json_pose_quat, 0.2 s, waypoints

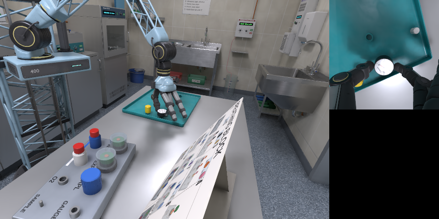R 678 294 42, 5 -1 -100, 98 -21 5, 48, tips 0 -37 176, 30 125 157, 0 34 178, -30 124 157. Base. Camera 1180 -348 439, -55 72 -43, 77 63 6
{"arm": {"position": [0.678, 0.294, 0.042], "rotation": [0.020, 0.779, 0.626, 0.014], "gripper": 0.048, "thumb": [0.000, -0.037, 0.176], "index": [0.030, 0.125, 0.157], "middle": [0.000, 0.034, 0.178], "ring": [-0.030, 0.124, 0.157]}, "base": [0.000, 0.000, 0.000]}

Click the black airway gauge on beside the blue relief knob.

{"arm": {"position": [0.678, 0.294, 0.038], "gripper": 0.030, "thumb": [0.000, -0.029, 0.174], "index": [0.030, 0.120, 0.161], "middle": [0.000, 0.021, 0.175], "ring": [-0.030, 0.122, 0.159]}}
